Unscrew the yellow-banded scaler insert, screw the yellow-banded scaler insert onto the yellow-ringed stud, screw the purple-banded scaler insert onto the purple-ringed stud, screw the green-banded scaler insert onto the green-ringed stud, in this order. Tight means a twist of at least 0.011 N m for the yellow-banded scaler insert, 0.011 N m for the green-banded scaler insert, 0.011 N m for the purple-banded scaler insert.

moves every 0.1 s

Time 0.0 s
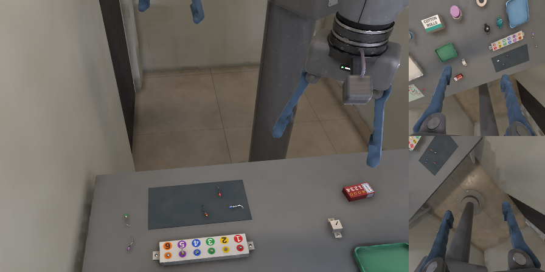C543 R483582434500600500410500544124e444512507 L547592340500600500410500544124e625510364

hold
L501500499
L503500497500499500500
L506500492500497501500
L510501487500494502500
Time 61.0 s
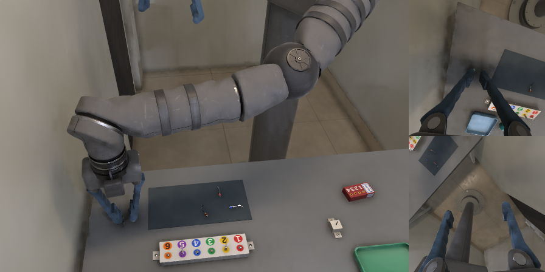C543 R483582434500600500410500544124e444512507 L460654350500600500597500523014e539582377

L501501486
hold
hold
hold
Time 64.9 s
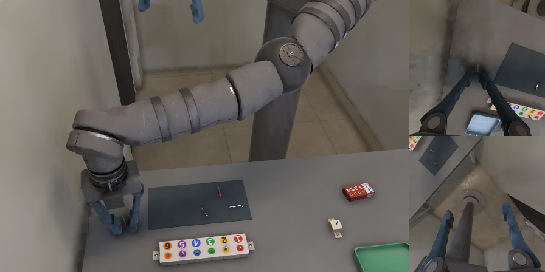C543 R483582434500600500410500544124e444512507 L460657346500600500597500525011e536581379

hold
hold
L500500500
L500499500
L500497500
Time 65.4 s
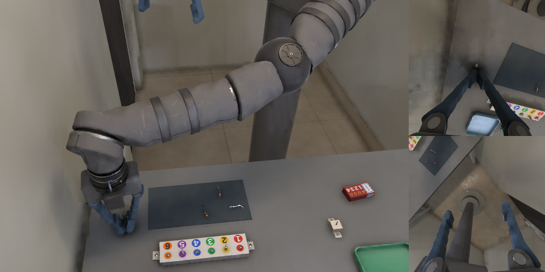C543 R483582434500600500410500544124e444512507 L460657346500600500597500525000e536581379

L500494500
L500493499
L500494499
hold
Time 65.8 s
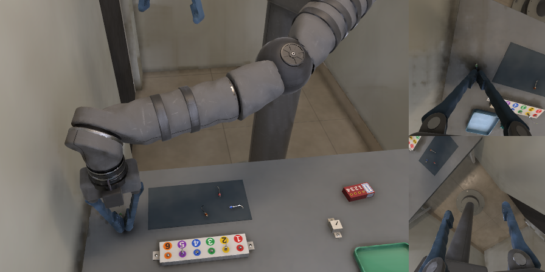C543 R483582434500600500410500544124e444512507 L460656346500600500597500525000e536581379

hold
hold
hold
L500495500500505500500
L501490500499509500500
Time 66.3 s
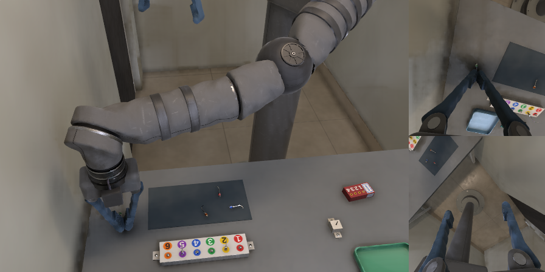C543 R483582434500600500410500544124e444512507 L460655346500600500597500523000e536581379

L503480498495512499500
L507473497490511498500e518496483
L511470494484508497500
L516472492481504497500
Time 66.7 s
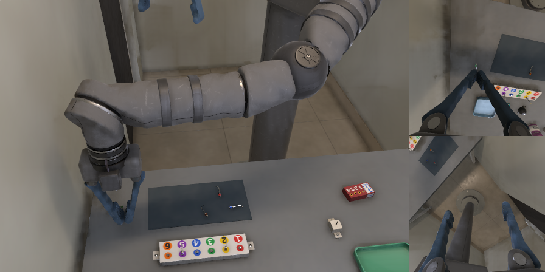C543 R483582434500600500410500544124e444512507 L462646345501599488599500512000e542580374

L519478490479502497500
L521483489477501497500
L523488489476500497500
L524491488476500497500
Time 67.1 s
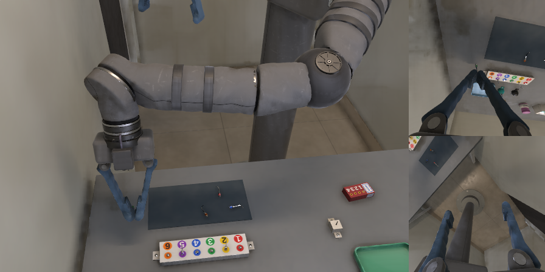C543 R483582434500600500410500544124e444512507 L469641341504593463599501511000e549580368

L525494488476500497500
L524495488476500497500
L525497488476499497500
L524498488476499497500
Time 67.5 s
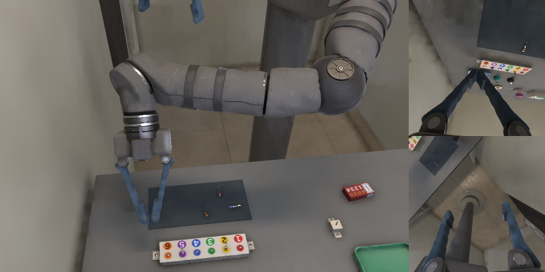C543 R483582434500600500410500544124e444512507 L477639337506579439599501511000e555582366

L525499488476499497500
L524499488476500497500
L525499489476500497500
L525499488476500497500
